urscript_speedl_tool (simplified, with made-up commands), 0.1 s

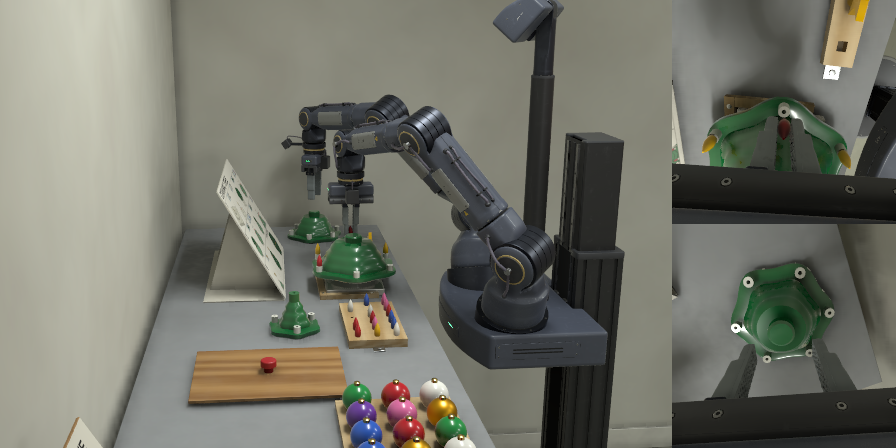R -64 541 2404, 0 100 0, 26 0 97, 54. L 36 554 2039, 0 100 0, 99 0 10, 12. Base. Camera 1524, 0 26 97, 100 0 0

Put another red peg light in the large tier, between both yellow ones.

right: speedl(in_tool([0.000, 0.000, 0.000, 0.00, 0.00, 0.00]), a=5)
right: rq_move(130)
left: speedl(in_tool([0.002, 0.000, 0.024, -0.02, -0.02, 0.04]), a=5)
left: rq_move(238)
set_base([0.000, 0.000, 0.00])
